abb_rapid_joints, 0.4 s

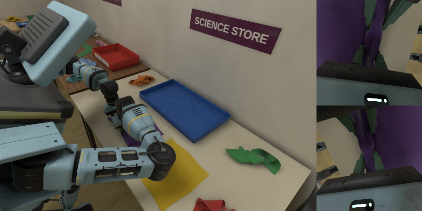R joints 101 30 -82 114 74 -80 0, 434 -35 32, 3 26 -97, 99 -13 0, 24. L joints 112 31 -97 109 86 -63 -21, 445 34 17, -5 -34 -94, -99 14 0, 30. Torso joints 361. Base. Camera 125 -643 714, 53 58 -62, 75 -66 2
T_ROB_R: MoveAbsJ [100.9,29.5,-82.1,114.1,73.9,-79.9,0.4], vmax, fine, tool0;
T_ROB_R: g_MoveTo 24.4;
T_ROB_L: MoveAbsJ [111.9,30.9,-97.2,108.9,86.4,-62.5,-21.3], vmax, fine, tool0;
T_ROB_L: g_MoveTo 30.2;
Set_torso [360.6];
Set_base [0.0,0.0,0.0];

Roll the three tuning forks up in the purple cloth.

T_ROB_R: MoveAbsJ [100.8,29.5,-82.1,114.2,73.8,-79.8,0.5], vmax, fine, tool0;
T_ROB_R: g_MoveTo 19.1;
T_ROB_L: MoveAbsJ [111.9,30.9,-97.2,108.9,86.4,-62.5,-21.4], vmax, fine, tool0;
T_ROB_L: g_MoveTo 29.7;
